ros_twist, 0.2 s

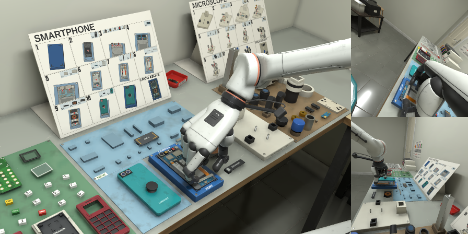R 357 341 37, -1 -1 -100, -34 94 0, 33, tips 22 29 160, 22 104 161, 9 62 102, -14 57 91, -31 57 81. Base. Camera -299 764 740, 74 -36 -57, -36 -93 11

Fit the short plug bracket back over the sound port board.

twist: {linear: {x: -0.002, y: 0.002, z: 0.010}, angular: {x: 0.03, y: -0.02, z: -0.29}}
gripper: {position: 0.030}
thumb: {thumb_x: -0.002, thumb_y: 0.002, thumb_z: -0.001}
index: {index_x: 0.000, index_y: 0.001, index_z: -0.002}
middle: {middle_x: 0.000, middle_y: 0.000, middle_z: 0.000}
ring: {ring_x: 0.000, ring_y: 0.000, ring_z: -0.006}
little: {little_x: 0.000, little_y: 0.000, little_z: 0.000}
cmd_vel: {linear: {x: 0.000, y: 0.000}, angular: {z: 0.00}}
